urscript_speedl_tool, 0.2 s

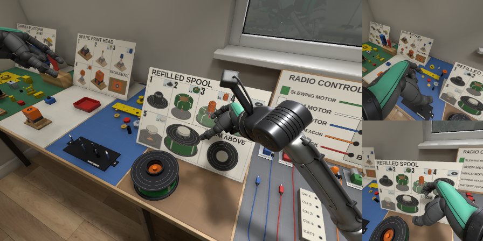R 83 309 354, -56 77 31, 49 0 87, 72, tips 15 3 124, 24 90 125, 7 90 125, -10 40 66, -21 39 60. L -318 174 430, 60 77 21, 34 0 -94, 48, tips 15 -3 124, 15 -90 126, 6 -44 74, -10 -40 66, -22 -39 59. Base. Camera 520, 1 63 77, 100 -1 0

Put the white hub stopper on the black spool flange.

speedl(in_tool([0.000, 0.000, 0.000, 0.00, 0.00, 0.00]), a=5) # right
rq_move(64) # right
set_thumb([0.000, 0.000, 0.000]) # right
set_index([0.000, 0.000, 0.000]) # right
set_middle([0.000, 0.000, 0.000]) # right
set_ring([0.000, 0.000, 0.000]) # right
set_little([0.000, 0.000, 0.000]) # right
speedl(in_tool([0.000, 0.000, 0.000, 0.00, 0.00, 0.00]), a=5) # left
rq_move(127) # left
set_thumb([0.000, 0.000, 0.000]) # left
set_index([0.000, 0.000, 0.000]) # left
set_middle([0.000, 0.000, 0.000]) # left
set_ring([0.000, 0.000, 0.000]) # left
set_little([0.000, 0.000, 0.000]) # left
set_base([0.019, 0.223, -0.51])
